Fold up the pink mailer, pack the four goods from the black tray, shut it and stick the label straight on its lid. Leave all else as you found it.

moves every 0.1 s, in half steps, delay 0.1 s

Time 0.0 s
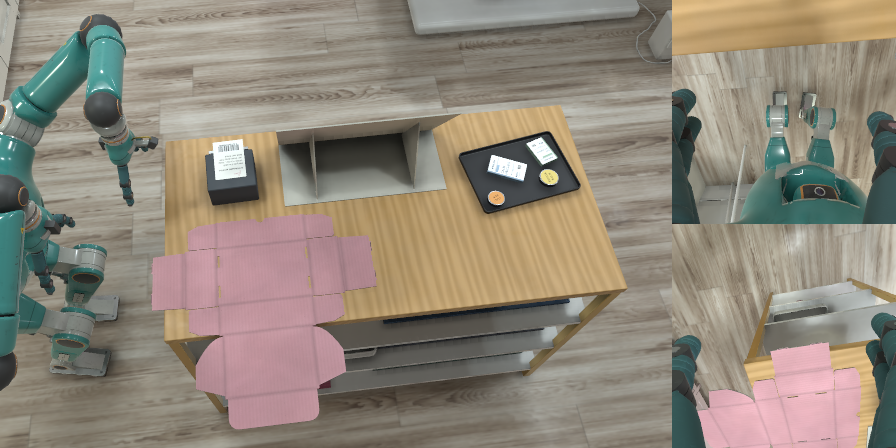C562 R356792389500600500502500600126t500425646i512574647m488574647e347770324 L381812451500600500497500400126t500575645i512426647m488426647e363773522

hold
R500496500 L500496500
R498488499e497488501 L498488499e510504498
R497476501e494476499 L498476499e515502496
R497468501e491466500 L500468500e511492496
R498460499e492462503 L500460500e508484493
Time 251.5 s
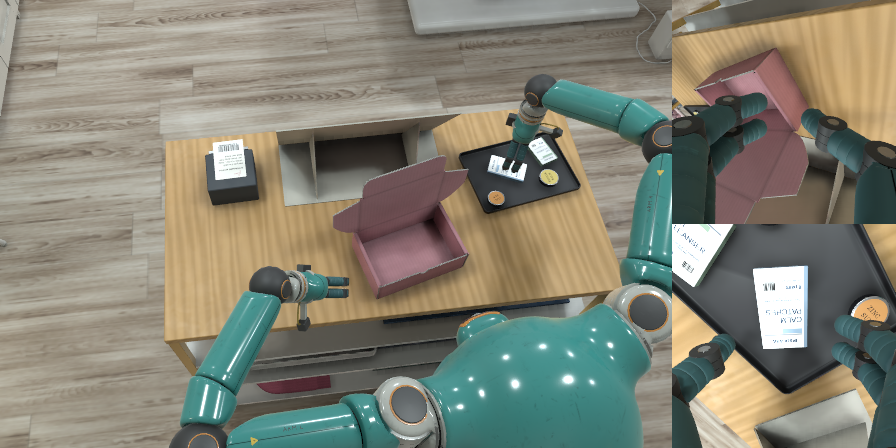C562 R612825474500600500466500406076t500453645i512546647m488546646e655741418 L497801375546582534411540523026t500522645i512479647m488479647e448742284

R499528502t500505500i500496500m500496500
R499558502i500495500m500495500
R499568502t500505500i500495500m500495500
R497560501t500505500i500495500m500495500e487526510
R498548499t500505500i500495500m500495500e488520508
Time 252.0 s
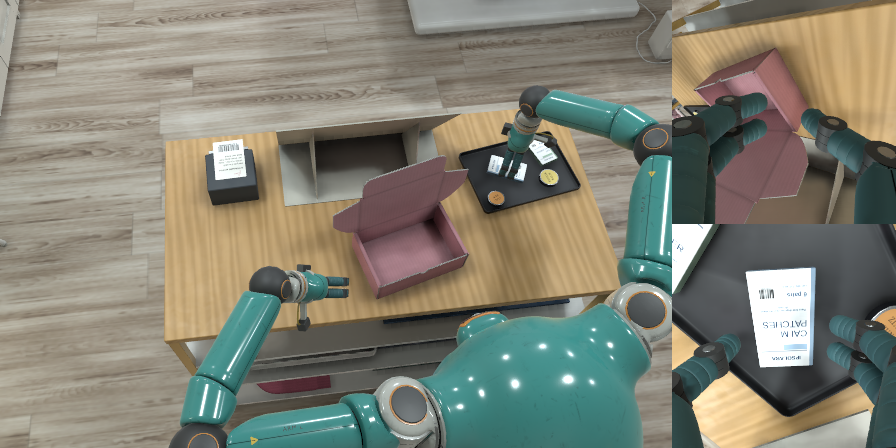C562 R611837474500600500466500406067t500458645i512542647m488541646e654746420 L497801375546582534411540523026t500522645i512479647m488479647e448742284

R500532500t500505500i500495500m500495500e491514505
R501518498t500505500i500495500m500495500
Rt500505500i500495500m500495500
Rt500505500i500495500m500495500
R502504501t500501500i500495500m500495500
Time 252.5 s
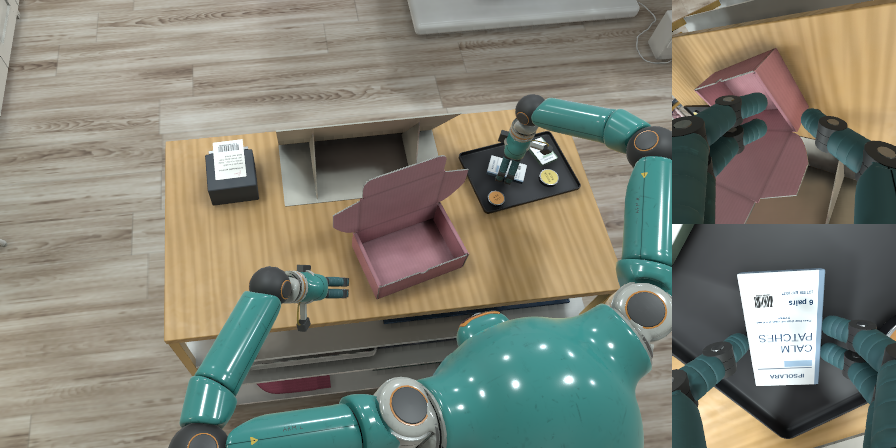C562 R611842474500600500466500406054t500464645i512536646m488536646e652749421 L497801374546582534411540523026t500522645i512479647m488479647e448742284

Ri500499500m500499500
Rt500506499i500496499m500496499
Rt500512498i500492499m500492499
Rt500514497i500490498m500490498
R502500501i500490499m500490499
R502482501501502498500t500513497i500488498m500488498
R502460501501504498500m500488499
R498440495500508500500
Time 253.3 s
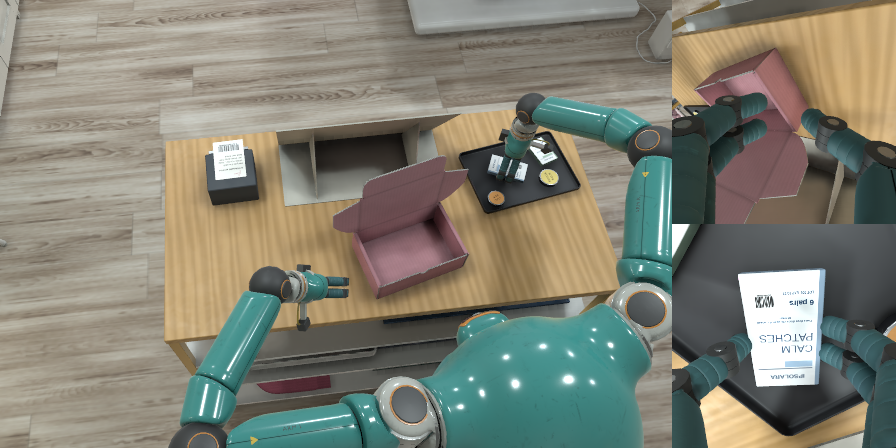C562 R611840474500600500465500406051t500467645i512534646m488534646e652749421 L497801375546582534411540523026t500522645i512479647m488479647e448742284

R494434484500510500500m500489499
R480440461500516500500e516456483
R468454435500522500500e513452482
R461468415500526500500e513452480
R456474403500528500500e509456480
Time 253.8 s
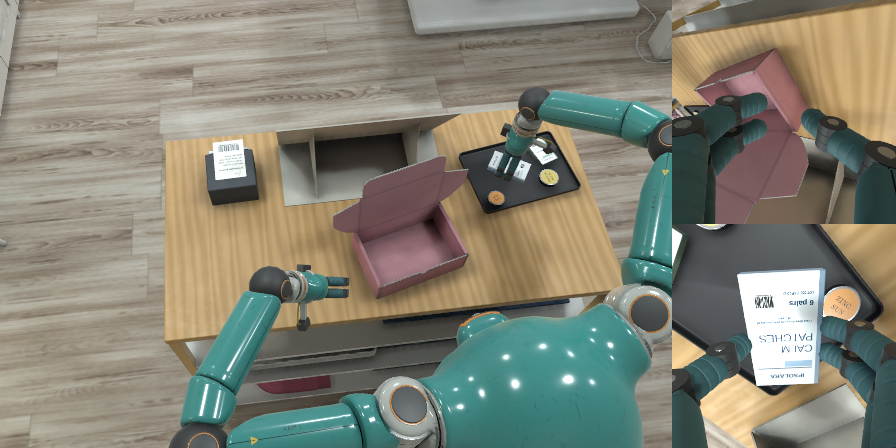C562 R606825463500600501451501413050t500467645i512534646m488534647e656738417 L497801375546582534411540523026t500522645i512479647m488479647e448742284

R452480397500528500500e501460483 Le499496502
R450480397499528502500e489460484
R447486398497530501500
R439480405499530502500
R423484422499526502500
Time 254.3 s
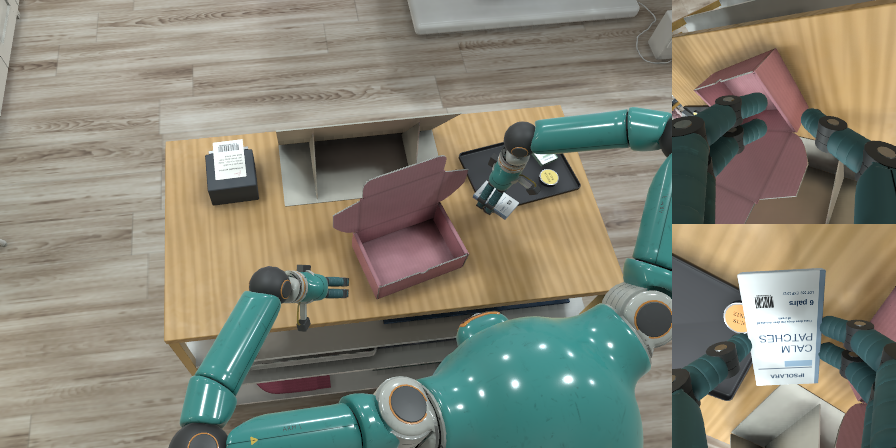C562 R593820436500600501430501429050t500467645i512534646m488534647e655727413 L497801375546582534411540522026t500522645i512479647m488479647e448743284

R408494437498524499500e413478507
R396498449498522499500e395482505
R390498457499522502500e393488500
R391500460499520502500e396498497
R393498461499520502500e397502491
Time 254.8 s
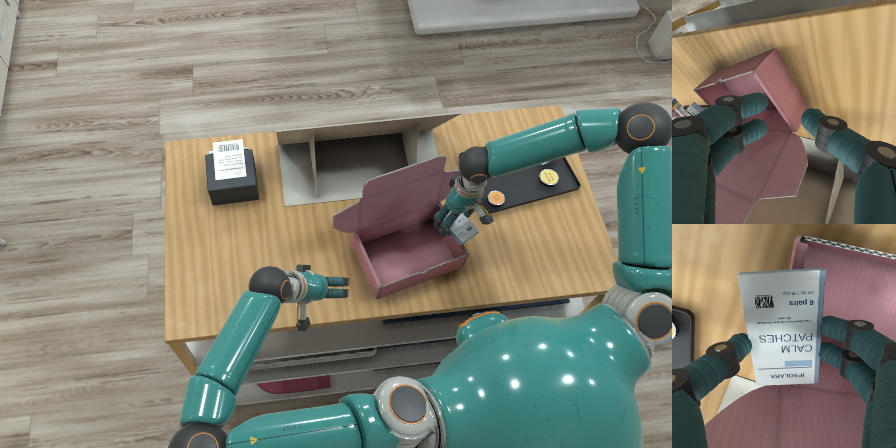C562 R566818420500600500416500446050t500467645i512534646m488534647e633721413 L497801375546582534411540522026t500522645i512479647m488479647e448742284

R393502459499520502500e397506485
R394506462500520500500
R406522465502518501500
R425544471501514503500
R457562483e445538495
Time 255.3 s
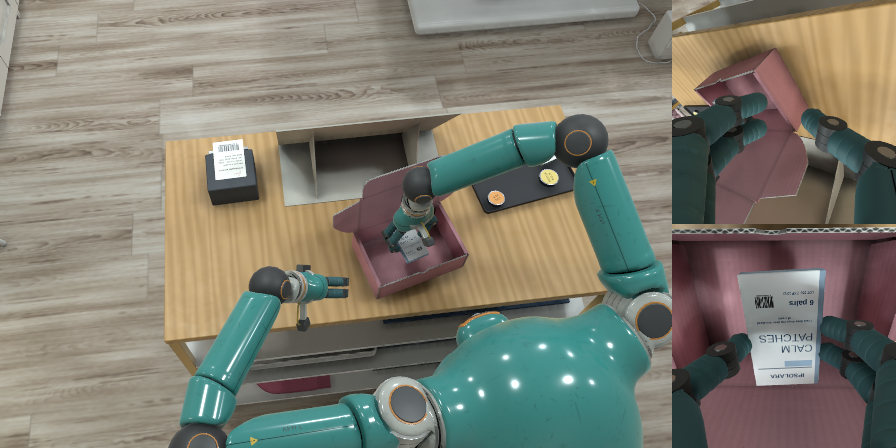C562 R539822410501600500408501462050t500467645i512534646m488534647e605724409 L497801375546582534411540523026t500522645i512479647m488479647e448742284

R485572495499502502500e464538502
R497568501e476536505
R500556500
R500546500
R500536500
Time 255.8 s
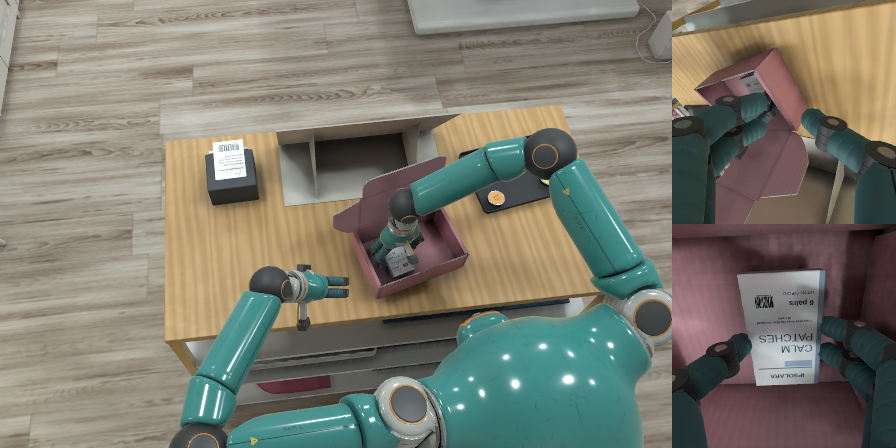C562 R535839408500600500407500464050t500467645i512534646m488534647e595734409 L497801375546582534411540523026t500522645i512479647m488479647e448742284

R502518501
L500500500
hold
R500500500
Rt500510498i500492499m500492498
Rt500503500i500497500m500497500
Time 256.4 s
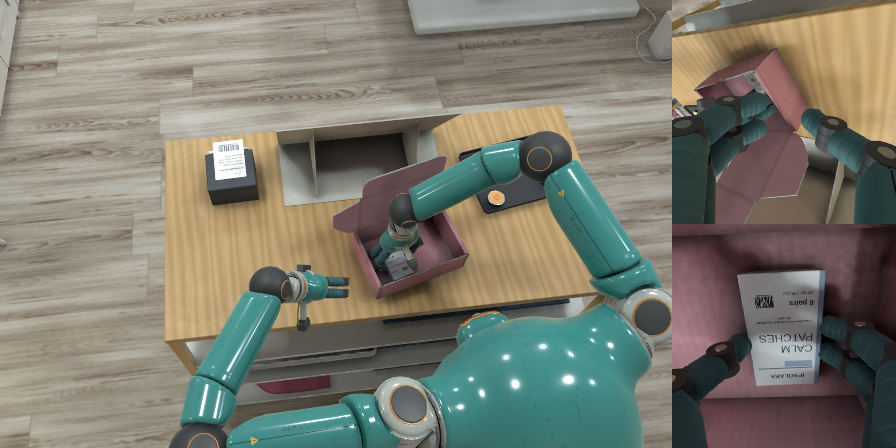C562 R535842408500600500407500464050t500467645i512534646m488534647e594738410 L497801375546582534411540523026t500522645i512479647m488479647e448742284

R500498500t500499500i500501500m500501500
Rt500498500i500502500m500502500
Rt500497500i500503500m500503500
Rt500496500i500504500m500504500
Rt500491500i500508500m500508500
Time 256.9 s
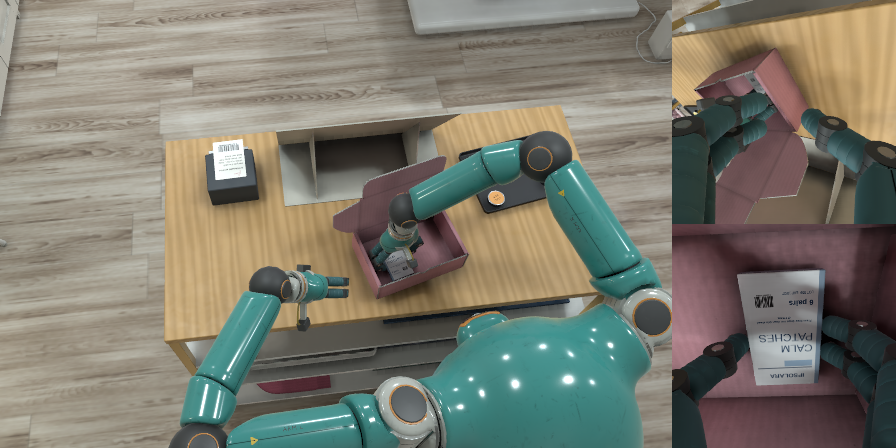C562 R535842408500600500407500464055t500464645i512537646m488537647e594737410 L497801375546582534411540523026t500522645i512479647m488479647e448742284

Ri500506500
Rm500505500
Ri500502500
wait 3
R500498500
R500494500
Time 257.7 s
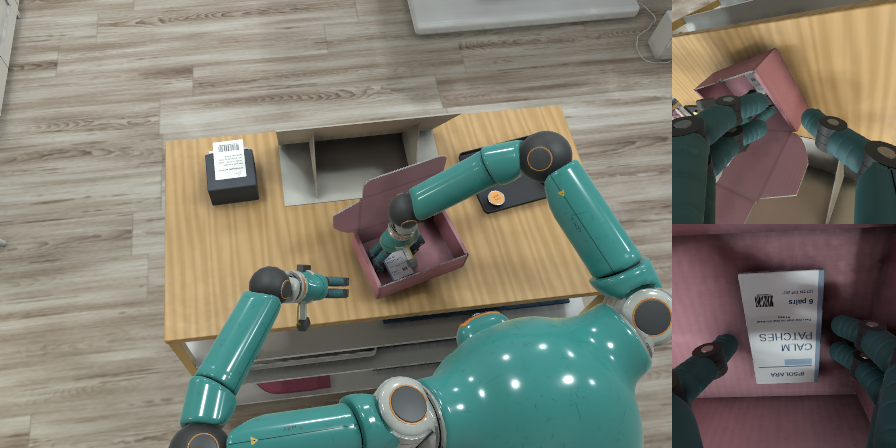C562 R535842408500600500407500464071t500455645i512544646m488544647e594737410 L497801375546582534411540523026t500522645i512479647m488479647e448742284

R500480500
R500464500
R500448500e512466492
R500436500
R509426504
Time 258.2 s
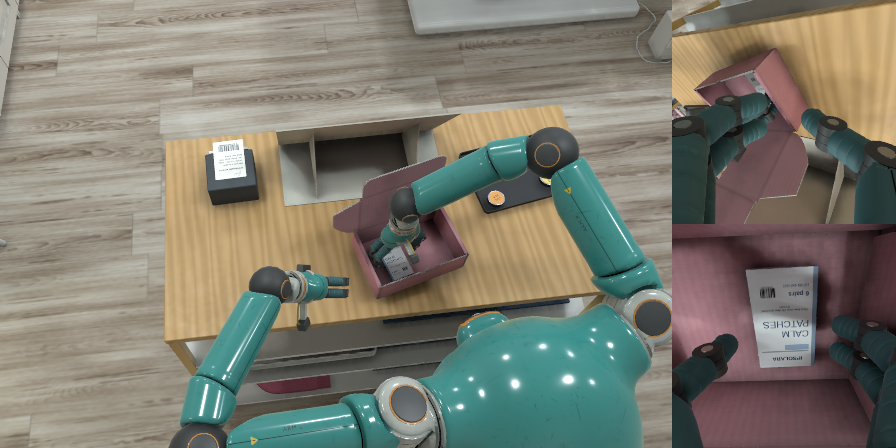C562 R535835408500600500407500463071t500455645i512544646m488544647e596733409 L497801375546582534411540523026t500522645i512479647m488479647e448743284

R526426510
R557448519e562458504
R585472531e577466510
R601488539e591480517
R609496540499498497500e596486515
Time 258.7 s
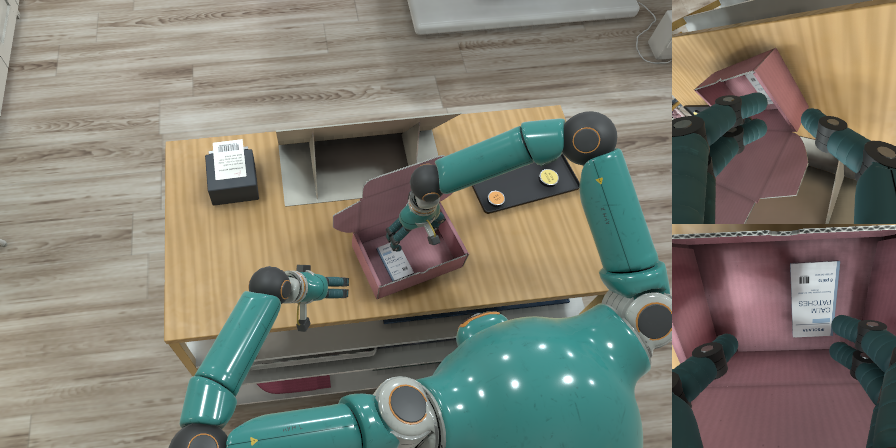C562 R546819413499600500407500463072t500455645i512544646m488544647e611722410 L497801375546582534411540523026t500522645i512479647m488479647e448742284

R610502538e600494512
R607496539e601494504
R608502537e602504502
R607500541500498500500e611520501
R602502550e604528498
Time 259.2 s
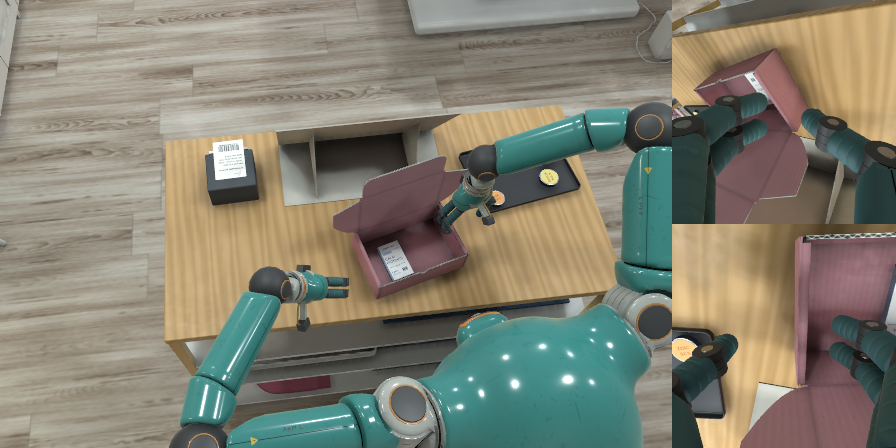C562 R576819423500600500407500462072t500455645i512544646m488544647e639720412 L497801375546582534411540523026t500522645i512479647m488479647e448743284

R598508559e594538496
R586508573e578544498
R576508584501498498500e554536498
R572508589e533528499
R572512589e523526502
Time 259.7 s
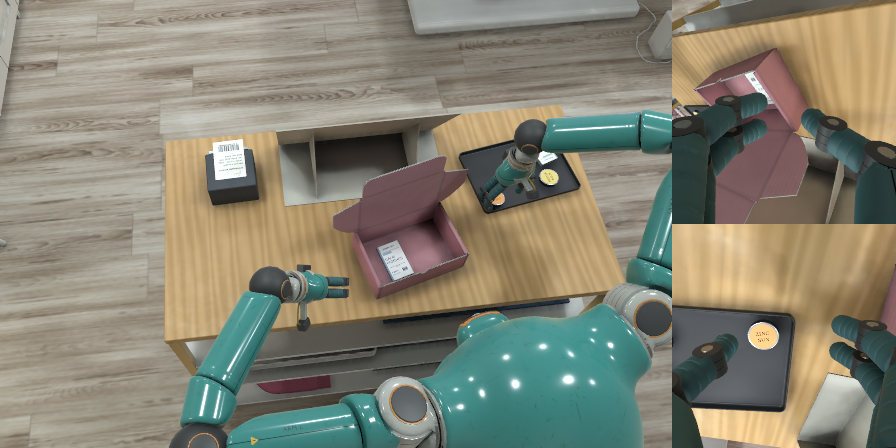C562 R601820441499600500408499461072t500455645i512544646m488544647e662730411 L497801375546582534411540523026t500522645i512479647m488479647e448742284

R571510591e514522504
R569512590
R569510590501498498500
R569510590
R567510585
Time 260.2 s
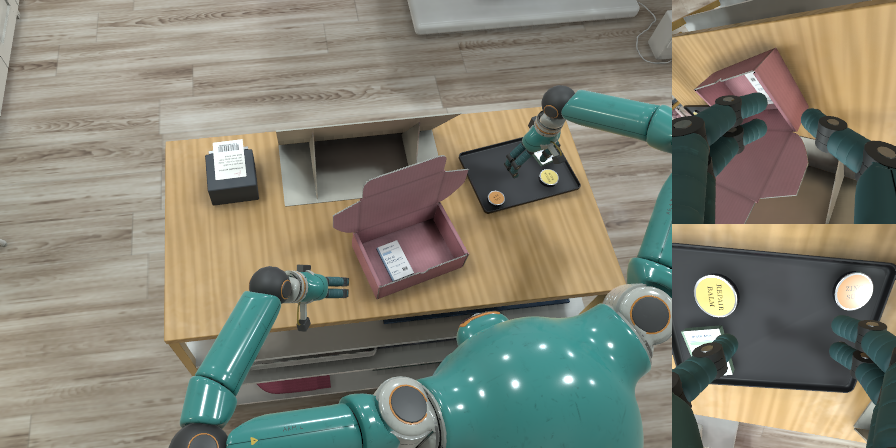C562 R621823466500600500408500460072t500455645i512544646m488544647e666737413 L497801375546582534411540523026t500522645i512479647m488479647e448742284

R562510578e478530521
R551508567e474526519
R538504552
R522504529501498498500
hold
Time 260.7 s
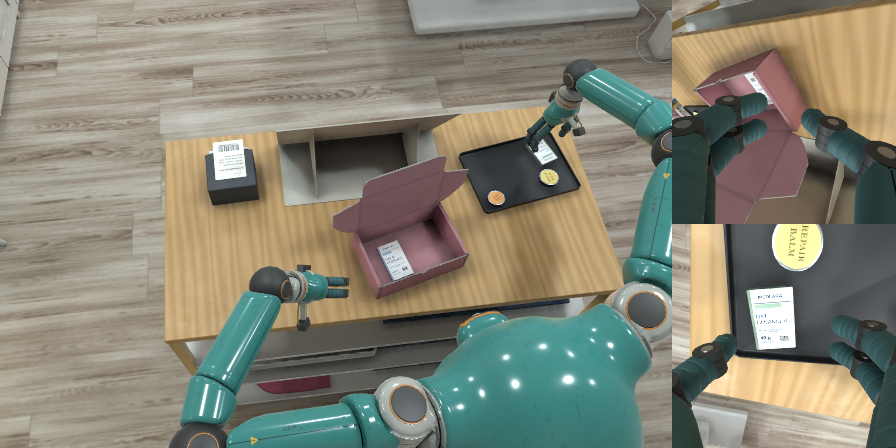C562 R636825485500600500408500460072t500455645i512544646m488544647e661746418 L497802375546582534411540522026t500522645i512479647m488479647e448742284

hold
hold
R490530502
R482558505500498500500
R485566504
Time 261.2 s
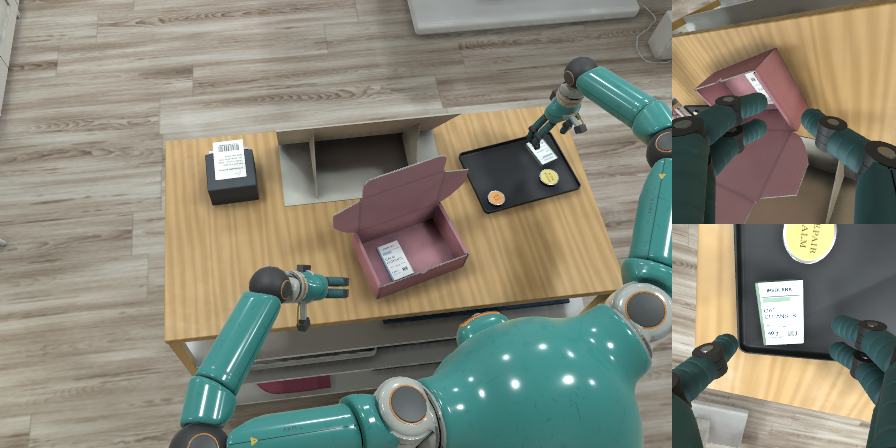C562 R636828487500600500409500459072t500455645i512544646m488544647e659748419 L497801374546582534411540523026t500522645i512479647m488479647e448742284

R495558502
R500546500e491520505
R501534498
R500516500
R500506500
